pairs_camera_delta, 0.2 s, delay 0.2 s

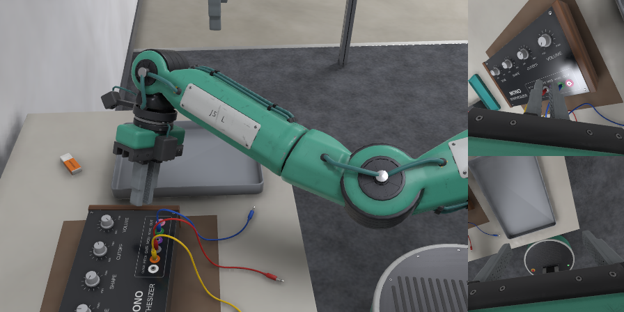R -29 -279 997, 0 76 64, 9 -64 76, 110. L -153 67 870, -19 95 25, 61 -8 79, 11. Camera 732, 0 -76 -64

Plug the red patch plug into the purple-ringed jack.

R: position x=+0 y=+0 z=+0 rotation rx=+0.0 ry=+0.0 rz=+0.0 | L: position x=-1 y=+8 z=-14 rotation rx=+12.5 ry=-13.5 rz=-1.1
